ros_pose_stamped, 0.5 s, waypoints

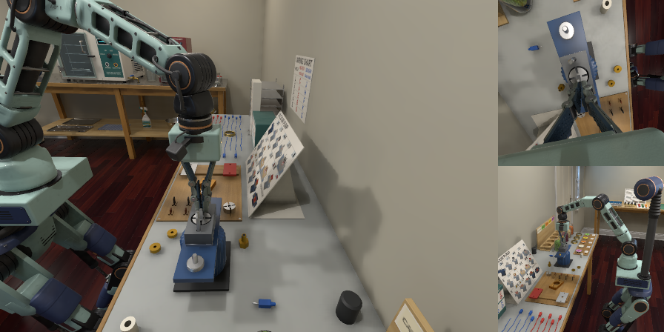R 552 -165 185, 0 0 -100, -100 0 0, 3. Base. Camera 631 -600 514, 6 88 -47, 100 -5 3
pose: {position: {x: 0.5524, y: -0.1647, z: 0.1855}, orientation: {x: -0.706, y: 0.708, z: 0.001, w: 0.001}}
gripper: {position: 0.0029}
base: {forward: 0.0000, left: 0.0000, turn_left: 0.000}

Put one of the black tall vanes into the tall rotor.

pose: {position: {x: 0.5521, y: -0.1658, z: 0.1767}, orientation: {x: -0.707, y: 0.708, z: 0.001, w: -0.002}}
gripper: {position: 0.0003}
base: {forward: 0.0001, left: 0.0002, turn_left: 0.000}
